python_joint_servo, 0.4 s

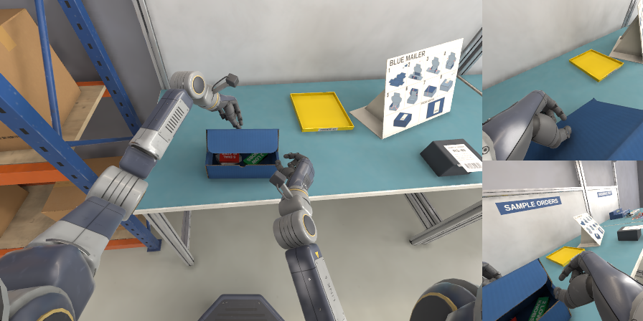R joints 27 -16 -46 115 -58 -38 106, 496 -121 1046, 80 35 -49, 52 -82 26, 6, tips 15 32 124, 16 62 125, 6 44 71, -10 41 63, -22 40 58. L joints 8 61 -39 54 51 -70 22, 652 8 1041, -22 -43 -88, -97 21 14, 4, tips 15 -34 124, 15 -61 126, 6 -43 74, -10 -40 66, -22 -40 59. Torso joints 681. Base. Head 0 52. Camera 108 1 1536, 62 0 -79, 0 -100 0
right.servo_j([0.472, -0.286, -0.800, 2.009, -1.017, -0.661, 1.843])
right.gripper.move(0.006)
right.move_thumb(0.015, 0.032, 0.124)
right.move_index(0.016, 0.062, 0.125)
right.move_middle(0.006, 0.044, 0.071)
right.move_ring(-0.010, 0.041, 0.063)
right.move_little(-0.022, 0.040, 0.058)
left.servo_j([0.143, 1.056, -0.684, 0.940, 0.891, -1.216, 0.377])
left.gripper.move(0.004)
left.move_thumb(0.015, -0.034, 0.124)
left.move_index(0.015, -0.061, 0.126)
left.move_middle(0.006, -0.043, 0.074)
left.move_ring(-0.010, -0.040, 0.066)
left.move_little(-0.022, -0.040, 0.059)
torso.move(0.681)
base.move(0.000, 0.000, 0.000)
head.move(0.003, 0.903)

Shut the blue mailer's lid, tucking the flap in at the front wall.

right.servo_j([0.371, -0.254, -0.779, 2.067, -0.908, -0.670, 1.532])
right.move_index(0.015, 0.061, 0.125)
right.move_middle(0.006, 0.044, 0.073)
right.move_ring(-0.010, 0.041, 0.065)
right.move_little(-0.021, 0.039, 0.059)
left.servo_j([0.143, 1.057, -0.684, 0.939, 0.890, -1.215, 0.377])
left.gripper.move(0.005)
left.move_thumb(0.014, -0.032, 0.125)
